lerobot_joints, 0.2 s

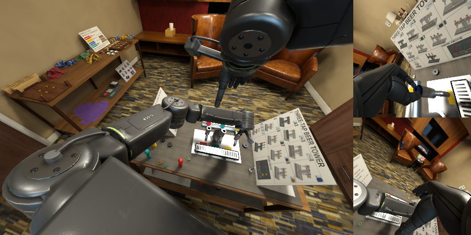R joints 149 9 -111 110 106 -67 94, 408 55 569, 0 0 -100, 100 0 0, 81, tips 13 -10 103, 18 89 104, 3 90 105, -11 90 102, -24 88 86. L joints 71 1 -93 63 42 -52 35, 603 -96 222, 13 16 -98, -79 62 0, 5, tips 14 -27 105, 14 -50 105, 6 -38 53, -8 -36 47, -18 -35 43. Torso joints 928. Base. Camera 121 38 773, 56 32 -77, 49 -87 0
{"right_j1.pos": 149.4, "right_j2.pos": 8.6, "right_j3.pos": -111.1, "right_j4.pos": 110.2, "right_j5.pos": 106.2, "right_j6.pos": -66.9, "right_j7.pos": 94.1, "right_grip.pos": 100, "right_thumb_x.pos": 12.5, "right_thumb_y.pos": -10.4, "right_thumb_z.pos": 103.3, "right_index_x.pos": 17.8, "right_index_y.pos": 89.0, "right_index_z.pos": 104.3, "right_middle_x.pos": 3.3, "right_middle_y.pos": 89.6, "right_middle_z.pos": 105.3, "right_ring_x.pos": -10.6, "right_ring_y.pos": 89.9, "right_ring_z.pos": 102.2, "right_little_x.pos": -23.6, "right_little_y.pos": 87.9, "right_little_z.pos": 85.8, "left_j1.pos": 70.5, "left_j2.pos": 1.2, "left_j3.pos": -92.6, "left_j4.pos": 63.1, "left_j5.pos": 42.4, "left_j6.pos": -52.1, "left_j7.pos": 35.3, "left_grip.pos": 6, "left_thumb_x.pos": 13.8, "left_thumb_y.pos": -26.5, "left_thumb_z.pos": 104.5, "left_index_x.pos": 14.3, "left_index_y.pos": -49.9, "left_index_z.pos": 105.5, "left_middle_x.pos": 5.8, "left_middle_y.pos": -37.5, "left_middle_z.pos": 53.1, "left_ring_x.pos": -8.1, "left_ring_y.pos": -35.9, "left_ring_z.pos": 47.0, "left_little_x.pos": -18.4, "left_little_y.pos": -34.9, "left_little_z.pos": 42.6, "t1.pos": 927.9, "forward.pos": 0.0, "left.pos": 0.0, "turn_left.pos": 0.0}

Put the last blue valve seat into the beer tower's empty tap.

{"right_j1.pos": 149.4, "right_j2.pos": 8.6, "right_j3.pos": -111.1, "right_j4.pos": 110.2, "right_j5.pos": 106.2, "right_j6.pos": -66.9, "right_j7.pos": 94.1, "right_grip.pos": 100, "right_thumb_x.pos": 12.5, "right_thumb_y.pos": -10.3, "right_thumb_z.pos": 103.3, "right_index_x.pos": 17.8, "right_index_y.pos": 89.0, "right_index_z.pos": 104.3, "right_middle_x.pos": 3.3, "right_middle_y.pos": 89.6, "right_middle_z.pos": 105.3, "right_ring_x.pos": -10.6, "right_ring_y.pos": 89.9, "right_ring_z.pos": 102.2, "right_little_x.pos": -23.6, "right_little_y.pos": 87.8, "right_little_z.pos": 85.8, "left_j1.pos": 69.8, "left_j2.pos": 2.3, "left_j3.pos": -90.8, "left_j4.pos": 62.6, "left_j5.pos": 46.0, "left_j6.pos": -49.8, "left_j7.pos": 33.1, "left_grip.pos": 0, "left_thumb_x.pos": 15.5, "left_thumb_y.pos": -39.8, "left_thumb_z.pos": 100.4, "left_index_x.pos": 15.8, "left_index_y.pos": -37.1, "left_index_z.pos": 101.0, "left_middle_x.pos": 5.8, "left_middle_y.pos": -37.5, "left_middle_z.pos": 53.0, "left_ring_x.pos": -8.2, "left_ring_y.pos": -36.0, "left_ring_z.pos": 46.8, "left_little_x.pos": -17.9, "left_little_y.pos": -34.2, "left_little_z.pos": 43.3, "t1.pos": 927.9, "forward.pos": 0.0, "left.pos": 0.0, "turn_left.pos": 0.0}
